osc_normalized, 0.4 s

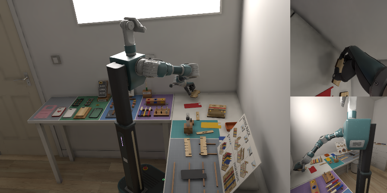R 630 -73 51, 20 -46 -87, 96 27 7, 19, tips 17 23 107, 17 69 109, 7 44 63, -10 42 56, -22 42 51. Base. Camera -1025 -1275 1115, 60 66 -46, 70 -71 -11

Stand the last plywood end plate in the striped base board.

[0.021, -0.389, 0.324, 0.421, -0.152, -0.466, 0.93, 0.002, 0.044, -0.024, 0.009, -0.039, -0.029, 0.000, 0.006, -0.006, 0.002, 0.010, -0.009, 0.000, 0.000, 0.000, 0.000, 0.000, 0.000]
